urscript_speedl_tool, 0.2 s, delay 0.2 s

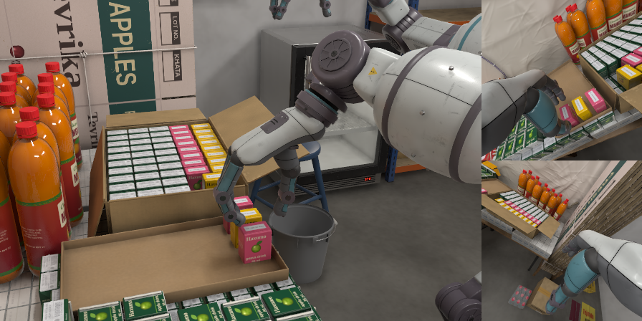R 171 195 1430, 0 100 0, -96 0 -26, 119, tips 21 -14 152, 30 130 154, 6 130 155. L 28 390 686, -3 100 -1, 95 3 30, 51, tips 21 -22 153, 34 -94 155, 9 -93 154. Base. Camera 622, 0 41 91, 100 0 0

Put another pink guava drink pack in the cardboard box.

speedl(in_tool([0.000, 0.000, 0.000, 0.00, 0.00, 0.00]), a=5) # right
rq_move(0) # right
set_thumb([0.000, 0.000, 0.000]) # right
set_index([0.000, 0.000, 0.000]) # right
set_middle([0.000, 0.000, 0.000]) # right
speedl(in_tool([-0.003, 0.004, 0.038, 0.00, 0.00, 0.00]), a=5) # left
rq_move(144) # left
set_thumb([0.000, 0.000, 0.000]) # left
set_index([0.000, 0.000, 0.000]) # left
set_middle([0.000, 0.000, 0.000]) # left
set_base([0.000, 0.000, 0.00])
